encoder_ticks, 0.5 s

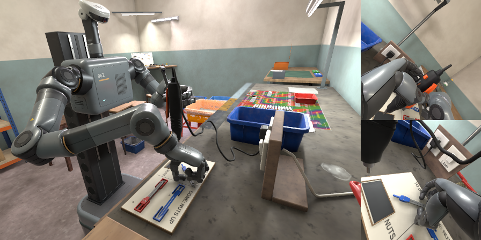R joints 30 51 -21 100 58 -70 5, 639 -270 10, -1 0 -100, 89 45 -1, 10, tips 17 28 108, 26 65 109, 6 44 75, -13 41 66. L joints 36 20 -49 113 -7 -35 135, 550 -165 220, 14 -99 -3, -99 -14 0, 40, tips 16 -18 124, 26 -75 124, 6 -75 125, -13 -39 59. Torso joints 501. Base. Camera 816 -664 370, -42 83 -37, 90 43 -5
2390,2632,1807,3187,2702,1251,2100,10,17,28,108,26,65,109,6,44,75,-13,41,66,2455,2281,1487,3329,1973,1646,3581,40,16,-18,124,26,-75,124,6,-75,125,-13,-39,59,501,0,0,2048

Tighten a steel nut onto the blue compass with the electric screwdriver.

2390,2633,1807,3188,2702,1251,2100,10,18,27,108,26,65,109,6,43,74,-13,41,67,2455,2281,1487,3330,1972,1646,3581,25,19,-36,121,25,-65,123,6,-67,123,-13,-39,58,501,0,0,2048
